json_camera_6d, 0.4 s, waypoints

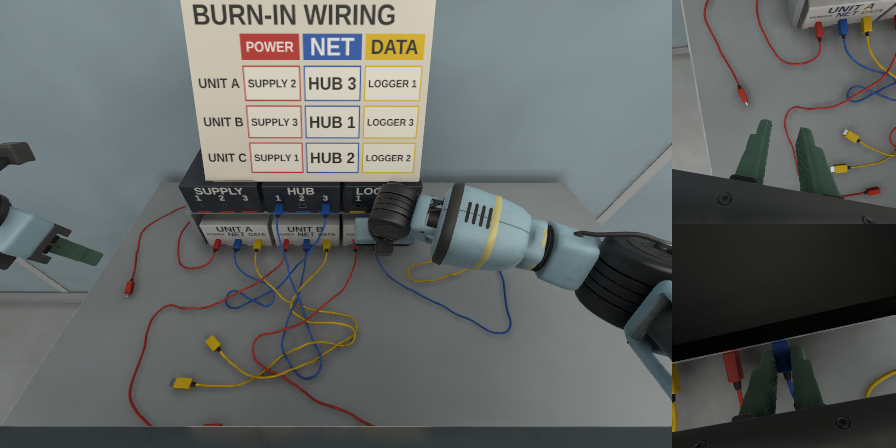R 93 49 653, 0 33 94, 100 0 0, 14. L -382 45 424, 11 42 90, 94 26 -23, 25. Base. Head 0 48. Camera 548, 0 -67 -74
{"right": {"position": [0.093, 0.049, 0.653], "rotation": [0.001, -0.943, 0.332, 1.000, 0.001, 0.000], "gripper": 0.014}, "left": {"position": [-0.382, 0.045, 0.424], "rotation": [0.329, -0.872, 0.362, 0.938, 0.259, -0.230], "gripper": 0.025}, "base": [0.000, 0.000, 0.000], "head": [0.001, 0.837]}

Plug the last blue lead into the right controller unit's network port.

{"right": {"position": [0.095, 0.045, 0.655], "rotation": [-0.008, -0.954, 0.299, 1.000, -0.005, 0.008], "gripper": 0.000}, "left": {"position": [-0.383, 0.044, 0.426], "rotation": [0.329, -0.871, 0.364, 0.938, 0.258, -0.231], "gripper": 0.025}, "base": [0.000, 0.000, 0.001], "head": [-0.009, 0.835]}
